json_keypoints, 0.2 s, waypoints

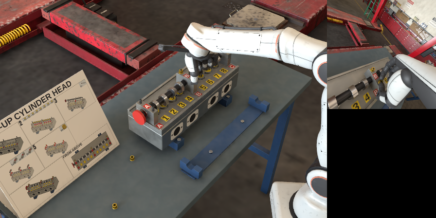R 453 -414 189, -1 -1 -100, -12 -99 1, 0, tips 21 49 155, 28 78 156, 9 63 98, -14 59 87, -31 57 79. Base. Camera 478 805 1178, 5 -73 -68, -100 -7 0
{"arm": {"points": [453.9, -413.1, 308.7, 454.1, -403.8, 188.6, 451.8, -423.6, 188.7], "thumb": [20.7, 49.1, 154.9], "index": [28.2, 77.9, 156.3], "middle": [9.4, 62.8, 98.5], "ring": [-13.7, 59.3, 87.5], "little": [-30.7, 57.0, 78.9]}, "base": [0.0, 0.0, 0.000]}

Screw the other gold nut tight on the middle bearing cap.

{"arm": {"points": [454.7, -413.1, 308.9, 454.8, -403.8, 188.8, 452.5, -423.7, 189.0], "thumb": [27.7, 56.1, 151.9], "index": [26.8, 72.4, 153.6], "middle": [9.4, 62.7, 97.0], "ring": [-13.8, 59.2, 86.8], "little": [-29.8, 57.1, 78.1]}, "base": [0.4, 0.2, 0.000]}
